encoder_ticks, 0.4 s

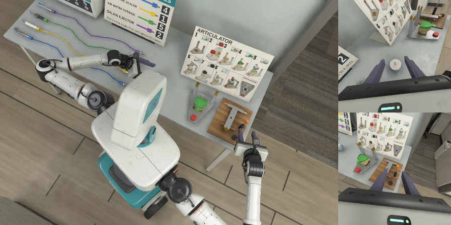R joints 101 90 -96 129 -91 44 5, 473 -260 205, 62 45 -64, 58 -81 0, 52. L joints 112 110 -124 136 -100 40 -6, 398 308 103, 61 -40 -69, -55 -84 0, 72. Torso joints 383. Base. Camera -90 -255 1426, 28 24 -93, 74 -67 5
3201,3073,952,3521,1015,2546,2110,52,3326,3300,638,3600,912,2506,1977,72,383,0,0,2048

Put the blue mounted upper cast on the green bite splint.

3202,3073,952,3522,1014,2547,2111,52,3320,3290,616,3589,899,2484,1971,72,383,0,0,2048
